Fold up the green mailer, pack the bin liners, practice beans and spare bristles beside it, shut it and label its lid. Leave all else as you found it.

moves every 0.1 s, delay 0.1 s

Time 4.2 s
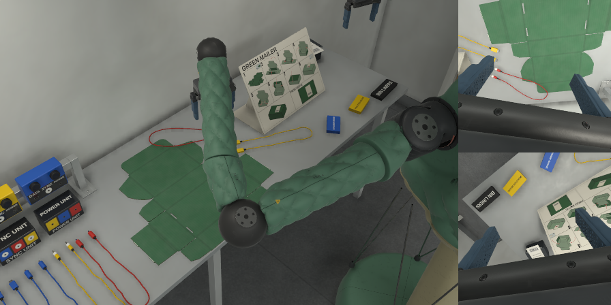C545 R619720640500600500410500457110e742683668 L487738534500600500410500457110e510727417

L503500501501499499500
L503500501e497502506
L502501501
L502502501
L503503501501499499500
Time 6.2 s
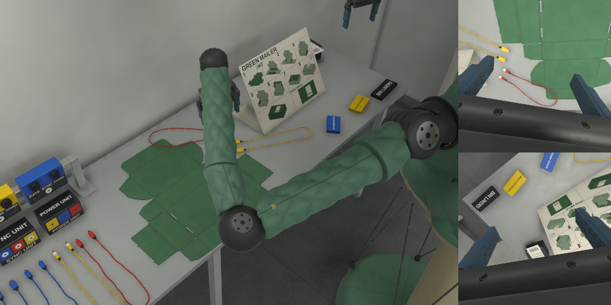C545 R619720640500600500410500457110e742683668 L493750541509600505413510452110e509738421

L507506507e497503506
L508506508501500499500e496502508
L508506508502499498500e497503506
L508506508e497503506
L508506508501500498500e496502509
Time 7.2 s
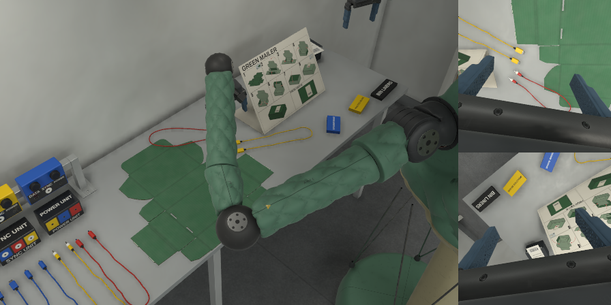C545 R619720640500600500410500457110e742682668 L501758551514599508414516452110e507746428

L511505511502500498500e496501510
L512505512e495500512
L512505512501501499500e494498513
L512505513501501498500e494499513
L513504513e494499513
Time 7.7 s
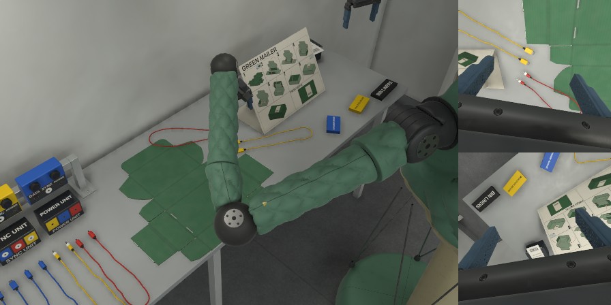C545 R619720640500600500410500457110e742682668 L506762558518598510414520453110e505749434

L513504513501500499500e495501512
L513504513501501499500e495501512
L514503513501501498500e494498515
L514502513e494500515
L514502513501501499500
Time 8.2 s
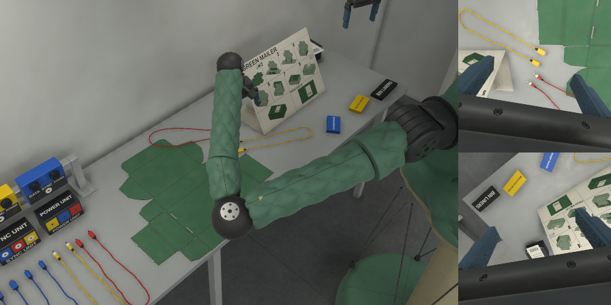C545 R619720640500600500410500457110e742682668 L513765567520597511414523454110e503750440

L514502513501501499500
L515502513501501499500e495503517
L515501514501501499500e495503518
L514501513501501499500e496506519
L515501513e496506520
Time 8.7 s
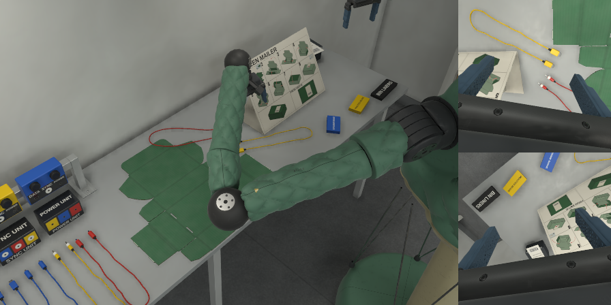C545 R619720640500600500410500457110e741682668 L520767575522597511414525456110e501749447

L516500513500501500500e495505520
L515499513500502500500e495505521
L515500513e496505521
L515500512e496503519
L515499512500501500500e496503520
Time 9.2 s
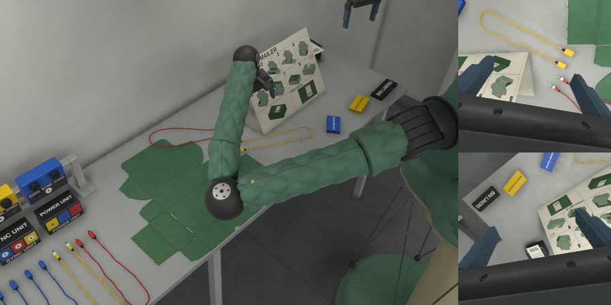C545 R619720640500600500410500457110e741682668 L527767581523597510413525458110e498748455

L515499512500502500500e496503520
L515498512e496501519
L515498511500501500500e496500519
L514498510500501500500e496499518
L514498509500501501500e496497517
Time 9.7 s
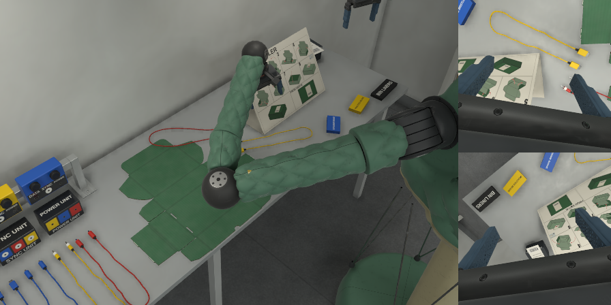C545 R619720640500600500410500457110e741682668 L535768588523597509412525460110e496746463

L514498509500501501500e497498519
L513498509500501501500e497497518
L512498509500501501500e497495518
L512497508500501501500e497494518
L512497507499501501500e497495518
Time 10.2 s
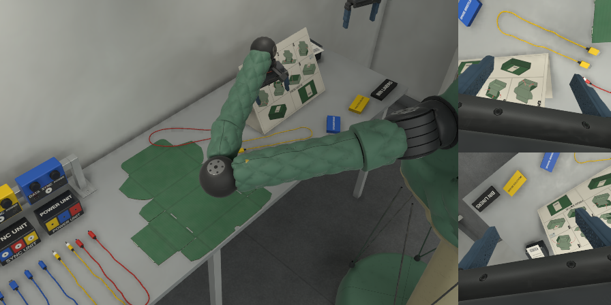C545 R619720640500600500410500457110e741682668 L541767593521597508410522462110e494742470

L512498506e497493516
L511498506500501502500e497492515
L510497505500501502500e498492516
L509497505499500502500e498493516
L509497505e498491515
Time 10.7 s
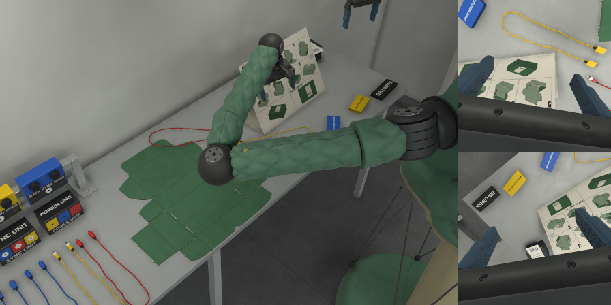C545 R619720640500600500410500457110e741682668 L546767596518598506409519462110e493736476

L509498504499500502500e498490515
L508497503e498490512
L508497503499501502500e498490513
L507497503e499490514
L506498503500500502500e499491511
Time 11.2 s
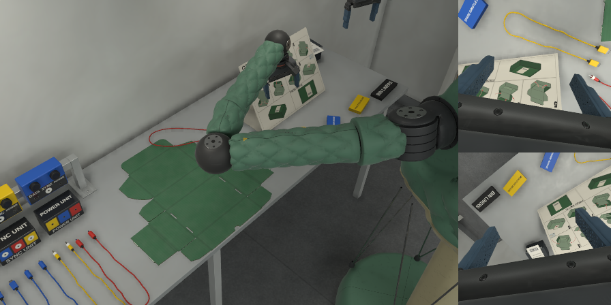C545 R619720640500600500410500457110e741682668 L550767599515599505409516463110e492729481

L505498502500499502500e499491509
L505498501499499502500e499491510
L505497501499500502500e499491511
L504497501499500502500e499488510
L504497501499500502500e499490509
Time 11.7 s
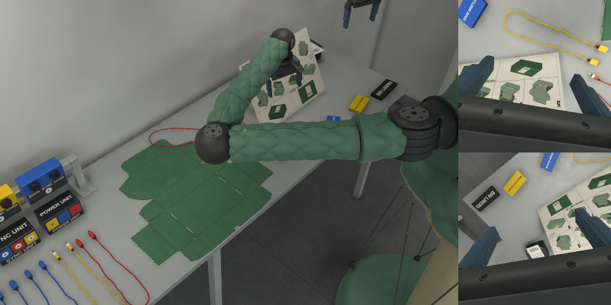C545 R619720640500600500410500457110e741682668 L551766599511599503408512462110e491723484

L503497501499499502500e499490508
Re495503501 L503498500499499502500e500491509
L503498500500500502500e500490509
L502497500500500502500e500491508
Re495503501 L502497500499499502500e500492508
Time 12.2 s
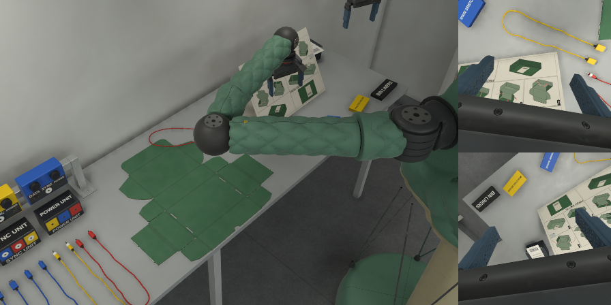C545 R619720640500600500410500457110e741682668 L552766600508600502408508461110e491717486

L502497499499499502500e500491507
Le500492505
L501497499500499502500
Le501492507
L501498499499500502500
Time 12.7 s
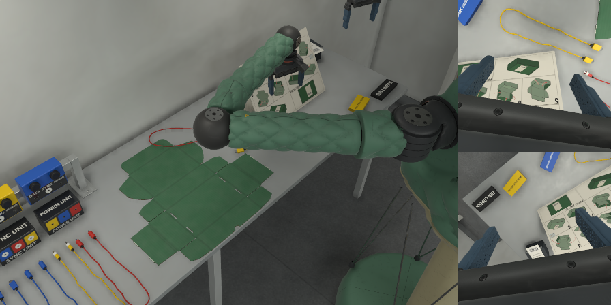C545 R619720640500600500410500457110e741682668 L552766600505600502409505459110e491712487

L500497499e500492505
L500498499500499501500e501492506
L501498498500499502500e501494507
L501498498e501496507
L501498499500499501500e501496507
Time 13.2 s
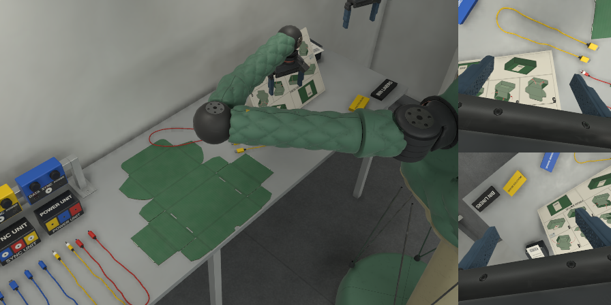C545 R619720640500600500410500457110e741682668 L552765599502600501409502459110e491708488

L501498499e501495506
L501498499499500501500
L500498499499500501500
hold
L501498499e500495503
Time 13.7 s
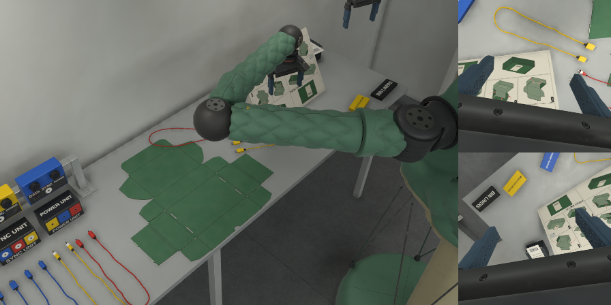C545 R619720640500600500410500457110e741682668 L551765599501600500409501458110e491706488

L501498499500499501500e500497505
L501497499e500498505
hold
hold
hold
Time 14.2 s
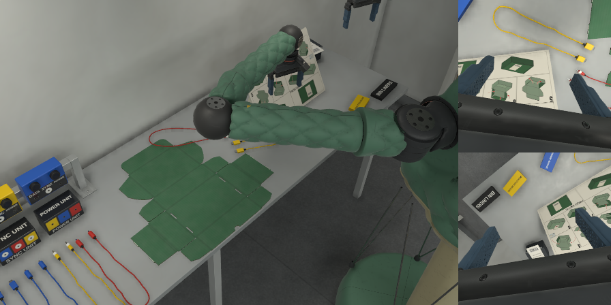C545 R619720640500600500410500457110e741682668 L551765599500600500410500457110e492704488

hold
hold
L502497499
L503497499
L503497499
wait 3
B500502501
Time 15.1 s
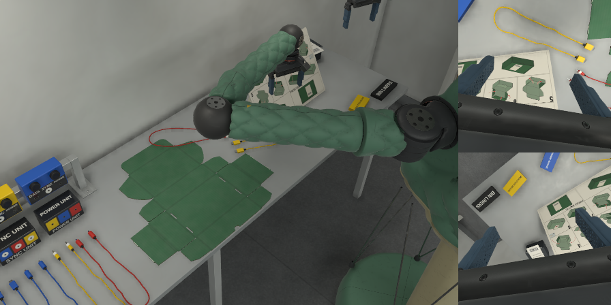C545 R619720640500600500410500457110e741682668 L551765599500600500410500457110e492704488

B498506502
B497511504
B496516506
B495522508
B493527510
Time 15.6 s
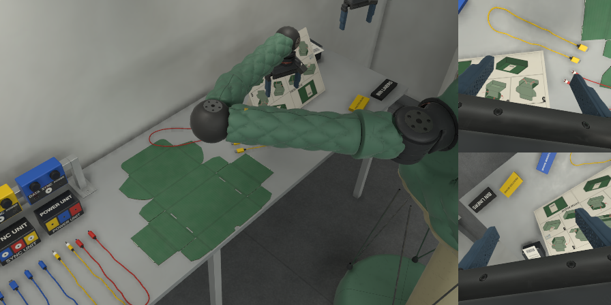C545 R613720635500600500410500456110e732682664 L546764593500600500410500456110e486704479

B492531511
B491535513
B489539515
B488542516
B488547518
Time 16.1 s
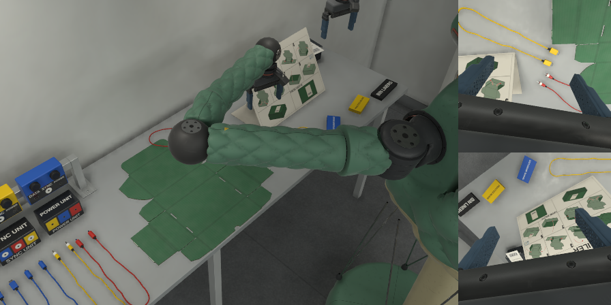C545 R589720617500600500413500451110e708682653 L524765571500600500413500451110e472704455

R501498499 B487550518
B486551519
B486554520
B485556521
B485556521
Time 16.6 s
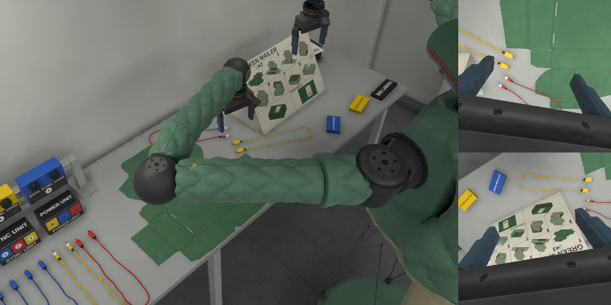C545 R561720593500600500416500445110e675682635 L499765542500600500416500445110e453704420

B485556521
B485557522
B484557522
B485557521
B485555520
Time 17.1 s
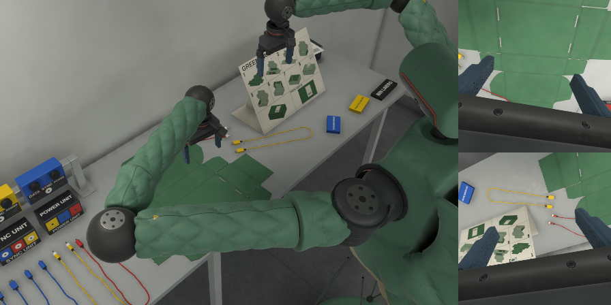C545 R527720558500600500421500438110e640682612 L470765502500600500421500438110e436704381

B486552520
B487549519
B487547518
B488543516
B489541515
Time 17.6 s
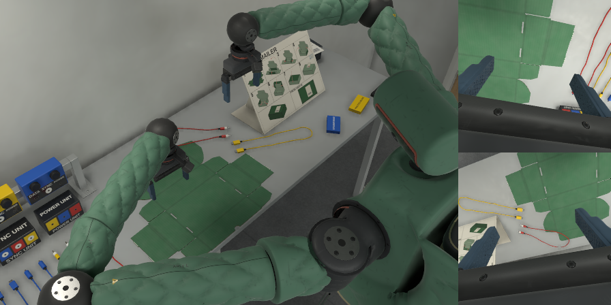C545 R505720531500600500426500433110e612682591 L451765472500600500426500433110e424704346

B491537514
B492533513
B493528510
B494523508
B495518507
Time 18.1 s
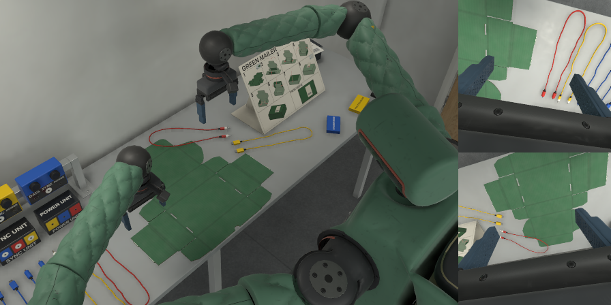C545 R489720510501600500429500430110e595682576 L438765449500600500429500430110e418704324

B496514505
B498508503
hold
hold
hold
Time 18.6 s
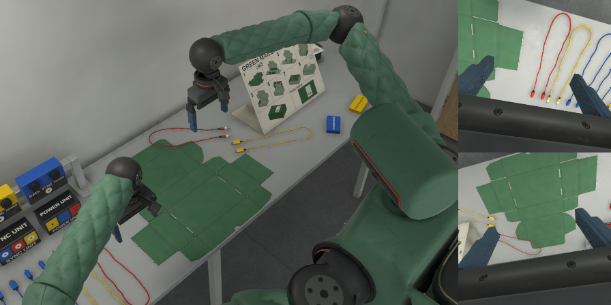C545 R485720504500600500430500429110e591682572 L435765442500600500430500429110e417704318

hold
hold
R500501501500499500460 L502500501
R493515514500496500460 L510507512501500501500
R485529528500493500460 L519516524502500502500
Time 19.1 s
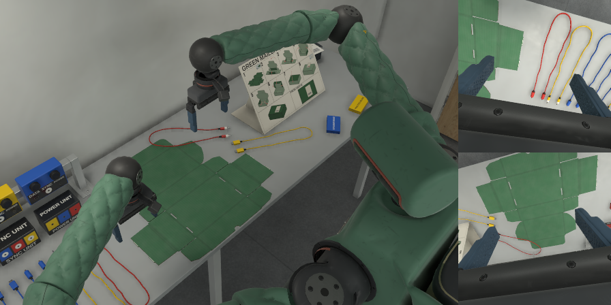C545 R485721505500600500431500428109e590684573 L436765443500600500430500429110e416704320

R480537536500492500460 L523520531502500502500
R480537536500491501460 L522520532502500502500e490502540
R480536533500491501475e493523502 L522519529502500502500
R481535532501491501500 L523518528502500502500
R481534531501491501500 L522518527503500502500
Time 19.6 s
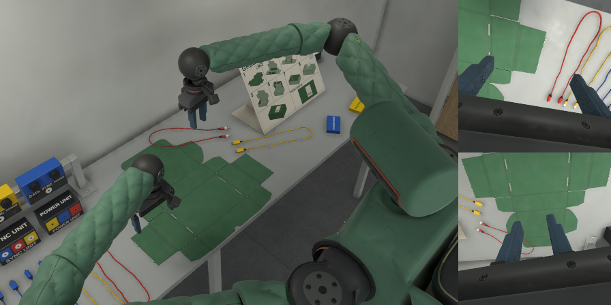C545 R473742524501600499443500418035e588697575 L447777459496600503430500429110e411706340

R480535532500491500500 L522519528503500502500
R480536534500491500500 L523520530502500502500
R480537535501491501500e486522497 L523521531502500503500e496509546
R480536534501491501500e485520496 L522519530503500503500e499508545
R481535533501491501500e483521495 L523518529503500502500e500511543
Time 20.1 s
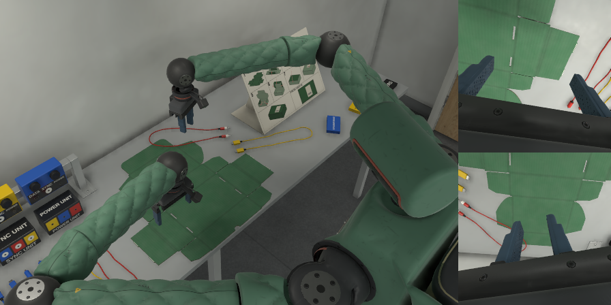C545 R461764544501600500460500408035e584708574 L460789477491599508430500429110e409710362

R480534532500491501500e482523494 L522519528502500502500e501513543
R480536533500491501500e478525492 L522520529502500502500e502515543
R480536534501491501500e478523491 L523520530503500502500e504516543
R480536534501492501500e477522490 L522520530503500502500e505516543
R479534534501491501500 L522519529502500502500
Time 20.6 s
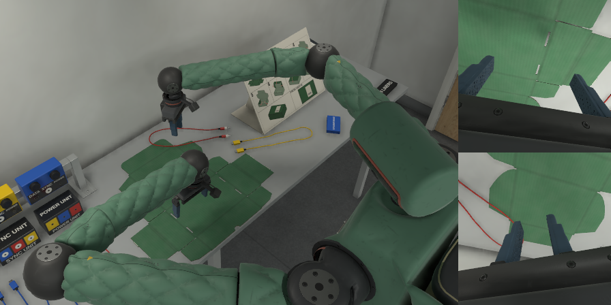C545 R450782561500600500474500403035e576718572 L470800491488599512430500429110e411716384

R480536533500491500500 L522520527502500502500
R479535533500491501500 L518523524502500502500
R480536532501492501500 L514527518502501501500e508521527
R484535526501493501500 L508530510e506518518
R488534517501495501500 L504529502501500501500e504518510
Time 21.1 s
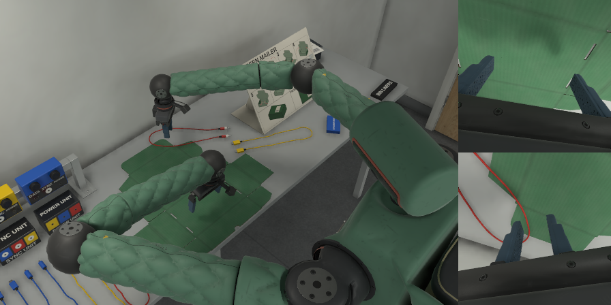C545 R439803579500600500490500401035e564730565 L479813504486598514430500429110e415725400

R494533509501497501500 L501523499
R497530504 L501516499
R500530502 L501512499
R500527500e483520486 L501509499
R501516498500500500500e485513488
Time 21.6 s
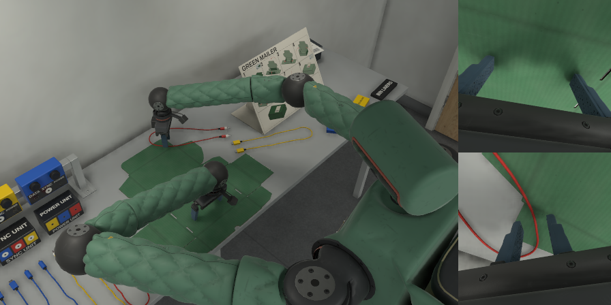C545 R437823583500600500494500400035e560739561 L479824504485598515430500429110e416730401

Re487507491 L501505500
hold
hold
R500499500500500500466
hold
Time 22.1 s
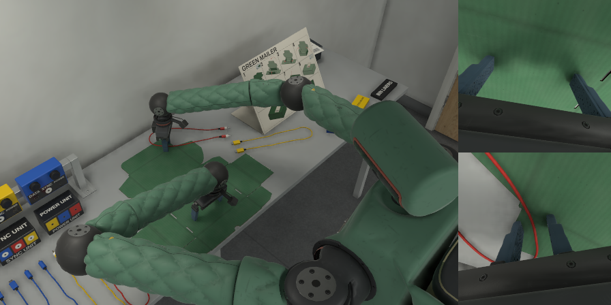C545 R437824583500600500494500400035e559739560 L479824504485598515430500429110e416730401

hold
hold
hold
hold
L501505499
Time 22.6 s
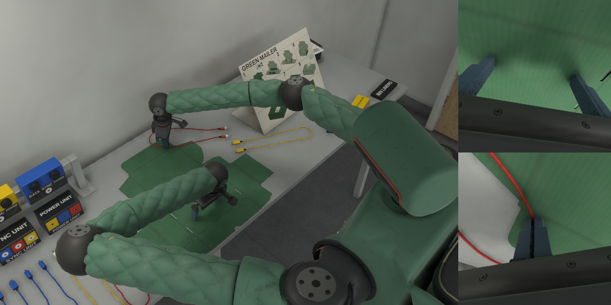C545 R436824583500600500494500400002e559739560 L479824504485598515430500429110e416730401

hold
R502498500
R502492502
R503484503 L501505498
R503479504 L499505492
R503480505 L497505484
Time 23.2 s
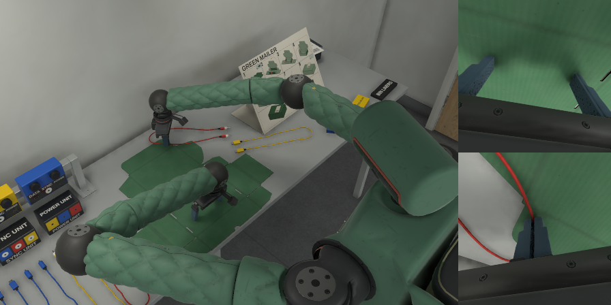C545 R437818585500600500494500400002e560737562 L479824503484598515430500429109e415730400

R503485505 L495505479
R503491505 L495505478
R502497505 L495505478e496503483
R502502506 L496506479e496503483
R502508504 Le498504491
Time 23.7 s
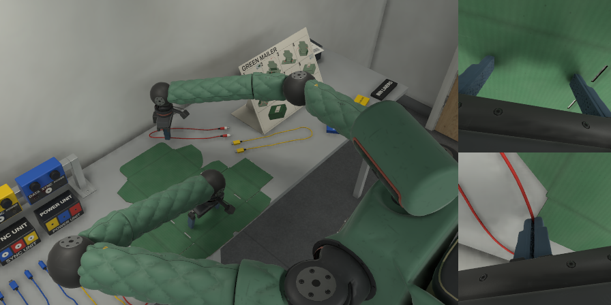C545 R438816588500600500494500400002e561736562 L476824494484598515430500429109e413729391

R502513502 L500505495
R502515501 L501503499
R502514500 L501500498
R501509499
R501505499e487507490
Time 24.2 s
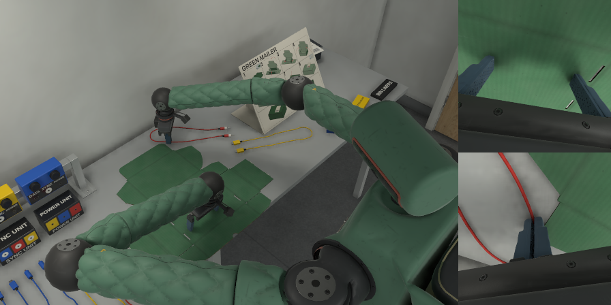C545 R438824588500600500494500400002e560740561 L476824493485598515430500429109e413729390

R501501499e488504491 L501499499
hold
hold
hold
hold
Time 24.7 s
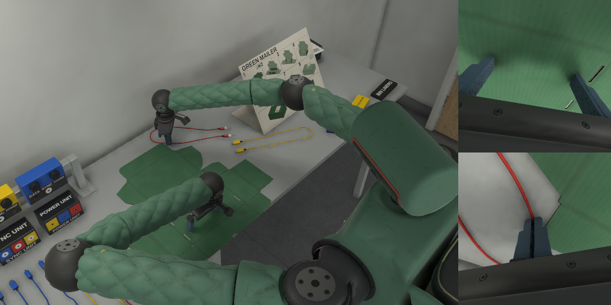C545 R438825588500600500494500400002e560740561 L476824493485598515430500429110e413729390

hold
R502498499 L501500499
R503497498
R502497499
hold
hold
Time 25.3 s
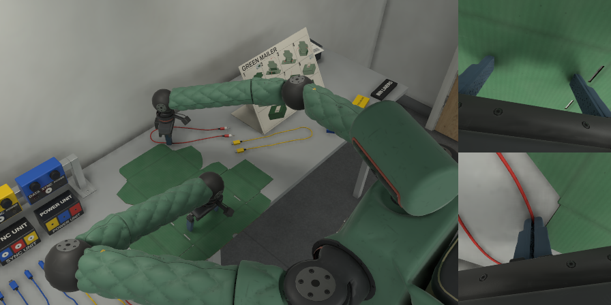C545 R439824588500600500494500400002e560739561 L476824493485598515430500429110e413729390

hold
R501497499500500500540 L495481494500500499460
R502491499500500500540 L488464487500500499460e495481479
R502472498500500500540 L478462480499500499460e493476468
R503456495500501500540 L472474474498500498460e494484461
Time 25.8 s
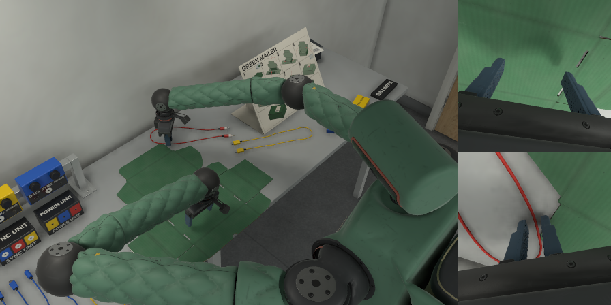C545 R439820588500600500494500400041e561737563 L471813488486598514430500429070e411722381

R509460480499505497540 L466486471497500497460e495493456
R515475464497510494540 L463494470497500497460e497495457
R519488454496512492540 L461497469496500497460
R520493451496513491536e498501498 L463496470496501497500
R522498448495514491500e498504498 L463497470496501497500
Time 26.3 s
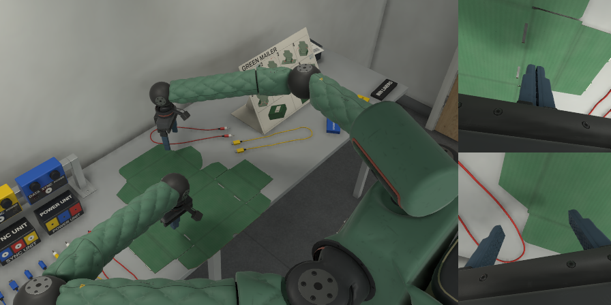C545 R446807569510599495477497403110e566730566 L450809472492599508429500429000e409718355

R522498448495514491500e496507497 L463496470497500497500
R523498447495514490500e495509496 L462496469497500497500
R521498448496514491500e495510496 L464497469496500497500
R521498448496514491500e495511496 L464497470496500497500
R521498447495514491500e495511496 L466497472496500497500
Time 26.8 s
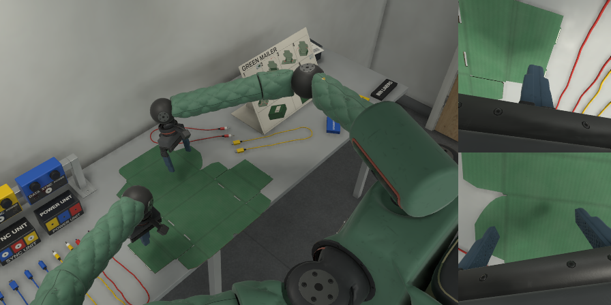C545 R458806538524595482449497414110e569732567 L427808454499600502429501430000e412716334

R521497446495514491500e496511496 L478497482
R521497447495514491500e494514495
R521497447495514491500e494513495 L502498500
R520498451495514491500e494513495
R513498469497509494500
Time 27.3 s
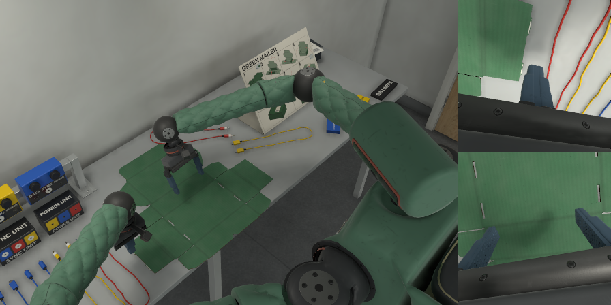C545 R467805513532589469431500428110e569736567 L424808451500600500429500430000e413716330

R505498489
hold
hold
hold
hold
hold
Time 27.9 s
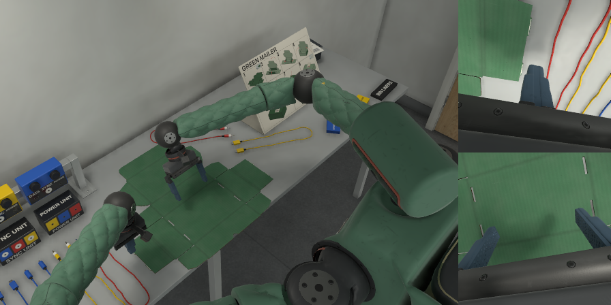C545 R468805510533588467429501430110e569737567 L424808451500600500429500430000e413716330

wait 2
R502518499 L501503499
R502535498 L501508498
R502539498 L501511497
R500530499 L500510497
R501522499500499500500e491513492 L501510497
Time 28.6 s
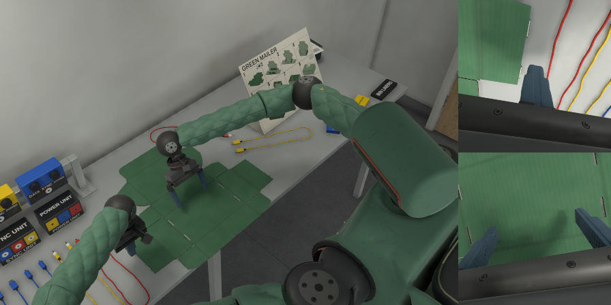C545 R468819510533588467429501430110e569745565 L424811450500600500429500430000e413718330

R501514498e491508493 L501510497
R499506496500500501500 L501510497
R498504492 L501510497
R496504489 L500511497
R496504489 L499511497
